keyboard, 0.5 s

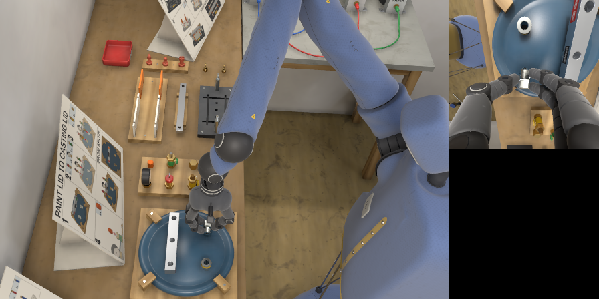R 45 1299 795, 0 100 -1, -100 0 7, 17, tips 0 -20 176, 15 18 178, -15 20 178. Base. Camera 1389, 5 77 64, 100 -7 0

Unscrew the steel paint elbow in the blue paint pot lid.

> a1 r22 w2 e24 z18 thumb 0 -8 0 index 0 11 0 middle 0 10 0
